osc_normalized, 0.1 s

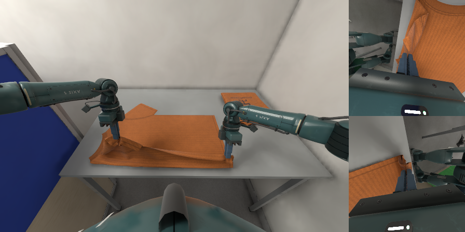R 419 -237 78, -45 1 -89, -89 0 45, 4. L 465 249 154, -31 1 -95, 95 0 -31, 3. Base. Head 0 42. Camera 113 0 587, 74 0 -67, 0 -100 0

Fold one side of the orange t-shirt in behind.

[0.034, 0.002, -0.019, 0.000, 0.040, 0.000, 0.99, 0.087, 0.000, -0.044, 0.000, 0.000, 0.000, 1.00, 0.000, 0.000, 0.000, 0.000, 0.000]
